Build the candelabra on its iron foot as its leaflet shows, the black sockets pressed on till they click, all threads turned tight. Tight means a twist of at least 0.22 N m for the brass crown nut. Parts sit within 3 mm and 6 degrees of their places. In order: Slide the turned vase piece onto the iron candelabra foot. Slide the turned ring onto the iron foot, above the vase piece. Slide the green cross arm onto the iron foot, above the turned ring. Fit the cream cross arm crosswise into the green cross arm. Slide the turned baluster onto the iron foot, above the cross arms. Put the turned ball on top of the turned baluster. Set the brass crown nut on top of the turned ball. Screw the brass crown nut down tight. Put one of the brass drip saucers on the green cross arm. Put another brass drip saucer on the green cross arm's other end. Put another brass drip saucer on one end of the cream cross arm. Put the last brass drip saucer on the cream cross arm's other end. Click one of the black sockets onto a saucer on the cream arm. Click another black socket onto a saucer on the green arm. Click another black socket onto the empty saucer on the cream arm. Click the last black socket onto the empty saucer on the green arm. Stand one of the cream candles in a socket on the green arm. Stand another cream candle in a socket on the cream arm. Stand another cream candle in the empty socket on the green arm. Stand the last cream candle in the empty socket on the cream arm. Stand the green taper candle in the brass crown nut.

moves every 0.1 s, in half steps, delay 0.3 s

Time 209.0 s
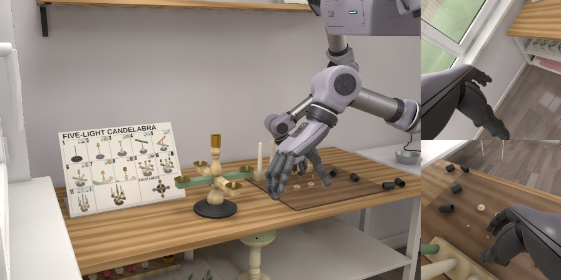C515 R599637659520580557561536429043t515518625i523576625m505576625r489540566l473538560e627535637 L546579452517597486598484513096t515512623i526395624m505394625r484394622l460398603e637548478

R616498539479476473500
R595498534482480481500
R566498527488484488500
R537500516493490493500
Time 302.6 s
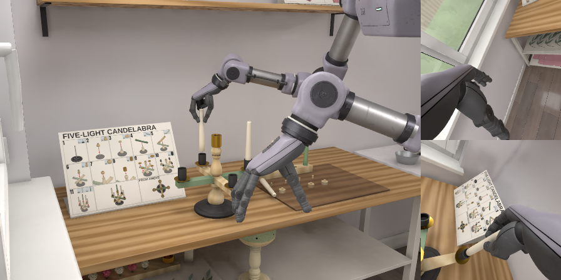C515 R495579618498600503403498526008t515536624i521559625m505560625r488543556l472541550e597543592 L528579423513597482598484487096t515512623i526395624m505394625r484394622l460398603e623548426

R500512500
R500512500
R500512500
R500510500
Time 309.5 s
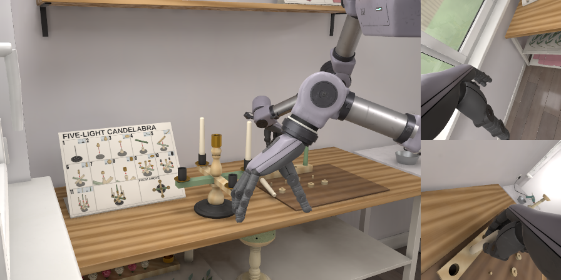C515 R568621669500600500570500571009t515535623i522561625m505557625r489540564l473538558e608538602 L528579423513597482598484487096t515512623i526395624m505394625r484394622l460398603e623548426

Rr500500497l500500498
R500496500t502526489i499486495m500485492r500501497l500500498
R500476500l500501498
R500454500r500501498l500501498
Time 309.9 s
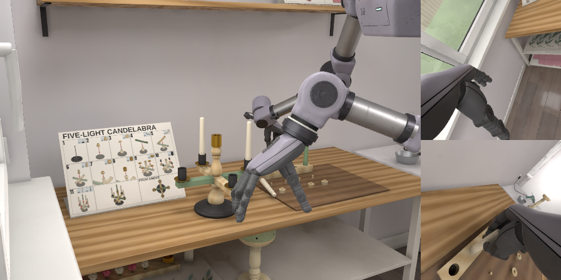C515 R568621669500600501570500571008t515536623i522561624m505557625r489540561l473538555e608538602 L528579423513597482598484487096t515512623i526395624m505394625r484394622l460398603e623548426

R496440499498496498500t503528488i499486495m500484492r500501498l500501498
R487438494493490497500t504532485i499484494m500482490
R466448481485476493500t505535482i499482492m500480488r500501499l500501499
R446460467474460488500t505536481i498481492r500501499
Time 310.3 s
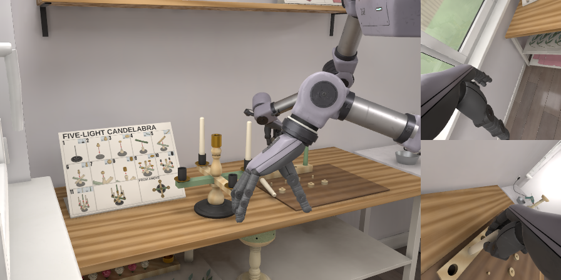C515 R568615669500600501570500571008t515536624i522560625m505557625r488541558l473538553e614535606 L528579423513597482598484487096t515512623i526395624m505394625r484394622l460398603e623548426

R425464452467448487500t504533484i499482493m500481489r500501499l500501499
R417462445466442490500t503526489i499486495m500484491l500501499
R413460440466438494500t503525489
R414460440469436497500
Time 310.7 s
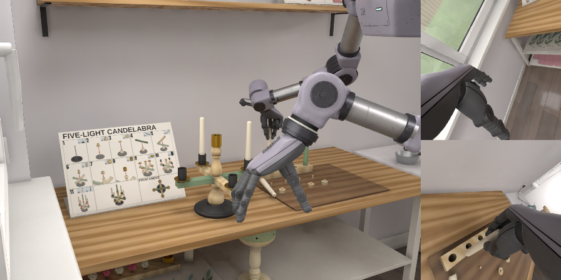C515 R560605663507599488553506584007t515536623i522561625m505557625r488543556l472539551e612534609 L528579423513597482598484487096t515512623i526395624m505394625r484394622l460398603e623548426

R414458438470434501500
R416456437470434503500
R423456440475436506500t503527488i499485494
R422454438477432508500t503526489
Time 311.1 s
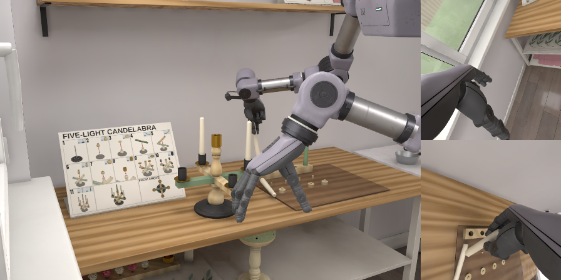C515 R542596650521594472511526596008t515536624i522561625m505557625r488543556l472540550e604535607 L528579423513597482598484487096t515512623i526395624m505394625r484394622l460398603e623548426

R426454438479432510500t503527488
R424450438482432511500t503526489
R431450441486434515500t503527488
R435448440489432516500t503526489i499486495
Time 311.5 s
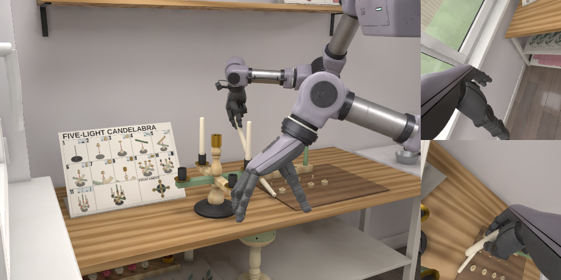C515 R526586636532589469464542583008t515536624i522561625m505557625r488543556l472540550e596536604 L528579423513597482598484487096t515512623i526395624m505394625r484394622l460398603e623548426

R437448442491432516500t504527488i499485495
R437452442493432517500t504530485i499483493m500482489
R441462439493434519500t504529486
R444472435494434521500t504530486
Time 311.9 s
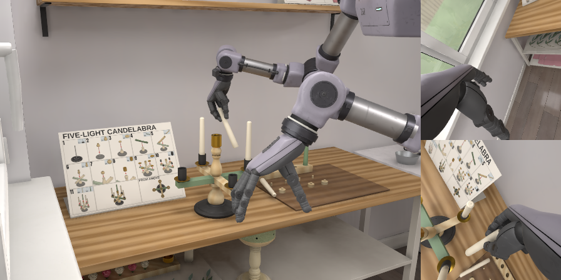C515 R511575624537590479425543550008t515536624i522561625m505557625r488543556l472540550e588536601 L528579423513597482598484487096t515512623i526395624m505394625r484394622l460398603e623548426

R443486427492434524500t505534483i498481492m500480488
R446500420492434524500t505535481m500479487
R444508410490434526500
R447512406491434528500
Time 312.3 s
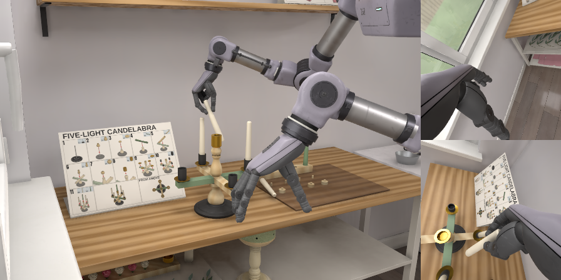C515 R498568611531595492405531506007t515536624i522560625m505557625r488543556l472540550e581538595 L528579423513597482598484487096t515512623i526395624m505394625r484394622l460398603e623548426

R451510407493438528500
R456510412495442527500
R463514429498450525500
R475522450499462520500
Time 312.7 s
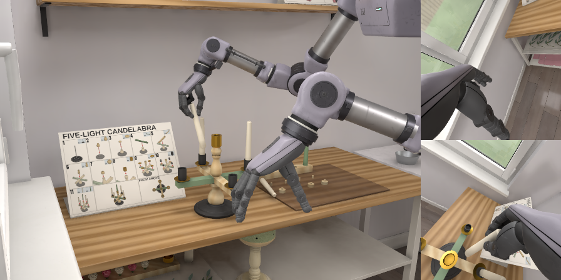C515 R486570592514599497410512458007t515537623i522561625m505557625r488543556l472540550e574540584 L528579423513597482598484487096t515512623i526395624m505394625r484394622l460398603e623548426

R487532472500478512500
R494536487499490506500
R500524498t504532484m500480488
R500508500t503524490i499485494m500484491
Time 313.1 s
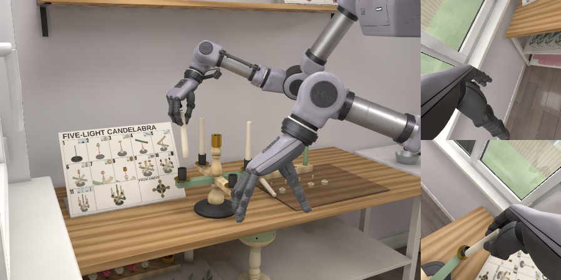C515 R478574578499600498428498431007t515537623i522561625m505557625r488543556l472540550e570541577 L528579423513597482598484487096t515512623i526395624m505394625r484394622l460398603e623548426

Ri499486494
hold
R500500500
R498506498
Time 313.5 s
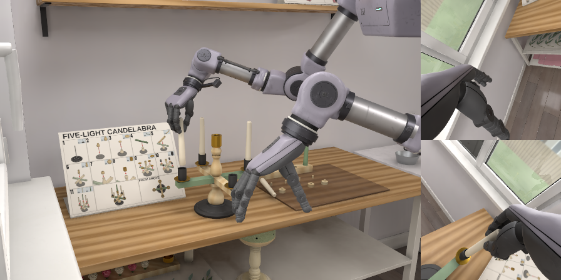C515 R478578577498600498430497429008t515536624i522560625m505557625r488543556l472540550e571541577 L528579423513597482598484487096t515512623i526395624m505394625r484394622l460398603e623548426

R496510499
R498512498
R500510500
R500512500
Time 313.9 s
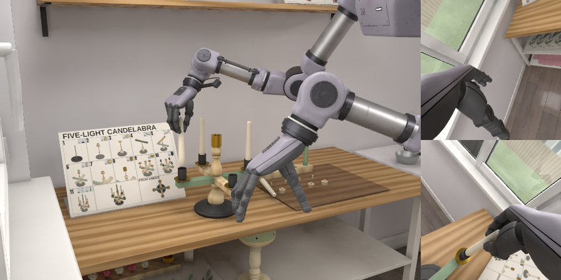C515 R478579577498600498430497429008t515536624i522560624m505557625r488543556l472540550e570541576 L528579423513597482598484487096t515512623i526395624m505394625r484394622l460398603e623548426

R500512500
R500512500
R502516500t503528487i499484494m500483490
R504516499t504532485i499482493m500481489
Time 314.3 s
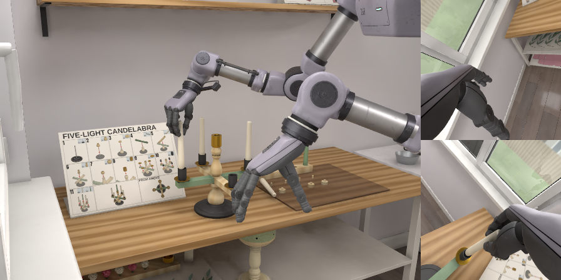C515 R477581577497600498430497429008t515536624i522560624m505557625r488543556l472540550e570541576 L528579423513597482598484487096t515512623i526395624m505394625r484394622l460398603e623548426

Rt505535482i498481492m500480488
hold
hold
R506506499
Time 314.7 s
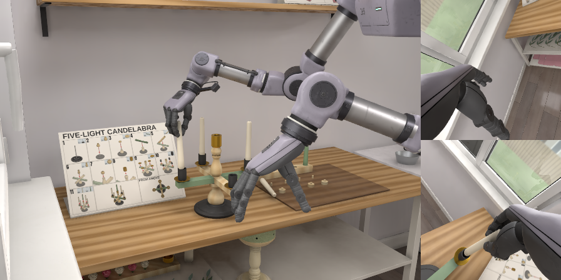C515 R477581577497600498430496429007t515536623i522560624m505556625r488543556l472540550e570541576 L528579424513597482598484487096t515512623i526395624m505394625r484394622l460398603e623548426

R506498499
R504490499
R502484500
R500488500t504528487i499484494m500482490
Rt503524490i499486495m500485491
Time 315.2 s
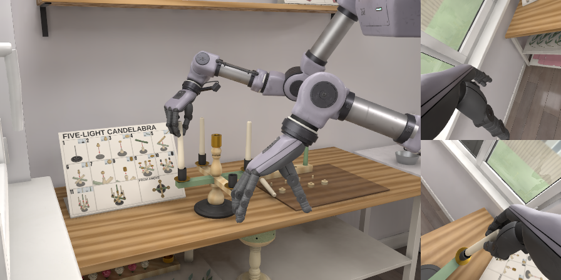C515 R477580577497600498430497429007t515536624i522560624m505556625r488543556l472540550e570541576 L528579423513597482598484487096t515512623i526395624m505394625r484394622l460398603e623548426

hold
hold
R500504502
R501508504500500502500
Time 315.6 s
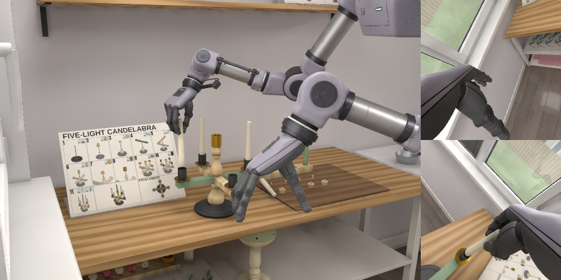C515 R477579577498600498430497429008t515536624i522561625m505556625r488543556l472540550e570541576 L528579423513597482598484487096t515512623i526395624m505394625r484394622l460398603e623548426

R503508504
R502508502
R500508500
R498510500
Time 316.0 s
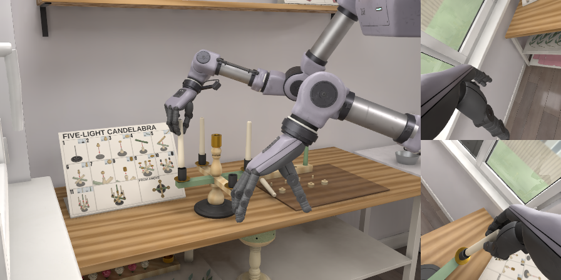C515 R478580578497600498430496429008t515536624i522560625m505556625r488543556l472540550e571541576 L528579423513597482598484487096t515512623i526395624m505394625r484394622l460398603e623548426

R500512500
R500512500
hold
hold
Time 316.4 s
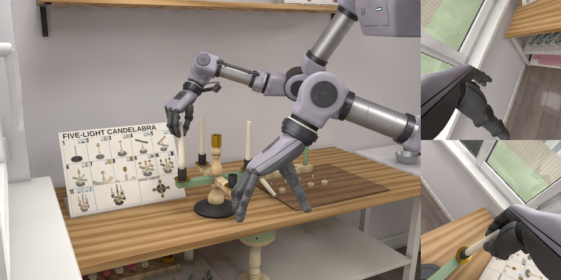C515 R478582578497600498430496429008t515536624i522560625m505556625r488543556l472540550e571541576 L528579423513597482598484487096t515512623i526395624m505394625r484394622l460398603e623548426

R500500500
hold
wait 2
R500508500
R500516500
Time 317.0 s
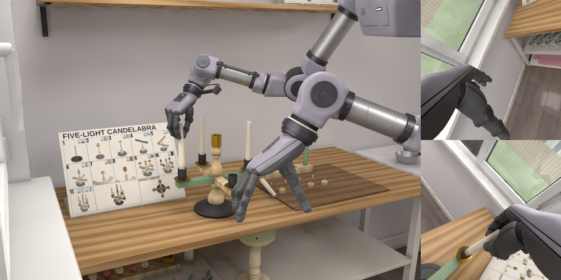C515 R478583578497600498430496429008t515536624i522560625m505556625r488543556l472540550e571541576 L528579423513597482598484487096t515512623i526395624m505394625r484394622l460398603e623548426

R500518500
R500514500t502519493i499489496m500488494
Rt501506498i500496499m500496498
Rt500499500i500501500m500501500
hold
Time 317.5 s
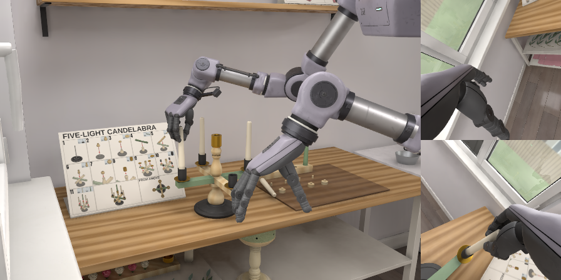C515 R478586578497600498430496429008t515536624i522560625m505556625r488543556l472540550e571541575 L528579423513597482598484487096t515512623i526395624m505394625r484394622l460398603e623548426

Ri500501500m500501500
R500502500t500500499i500501500m500501500
Rt500498500i500503500m500503500
Rt500492500i501508500m500509500r500499503l500499503
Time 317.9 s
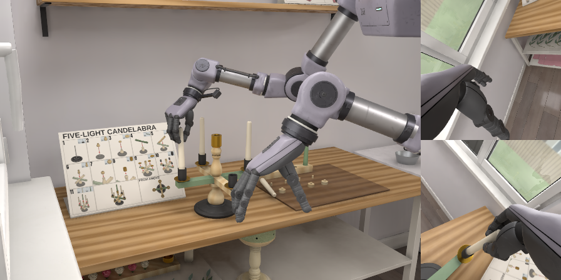C515 R478586578497600498430496429012t515533624i522562625m505558625r488543556l472540550e571541575 L528579423513597482598484487096t515512623i526395624m505394625r484394622l460398603e623548426

Rm500510500r500499505l501498505
Rt500495500i500504500m500506500r500499505l501497506
R500496500r500499506l500499505
R500472500t500498500i500501500m500501500r500499505l500500504
R500446502i500500501r500499504
